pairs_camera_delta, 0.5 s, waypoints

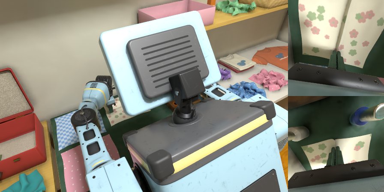R -30 27 1162, 5 77 64, 45 55 -70, 2. L -197 85 1107, 6 76 65, 45 55 -70, 2. Base. Camera 762, -7 -78 -63

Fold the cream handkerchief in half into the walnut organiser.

R: position x=-1 y=-29 z=-30 rotation rx=+7.7 ry=-2.6 rz=+2.9 grip=-2 | L: position x=+1 y=-28 z=-31 rotation rx=+7.4 ry=-2.6 rz=+2.4 grip=-2 | base forward=+0 left=+0 turn_left=+0.0
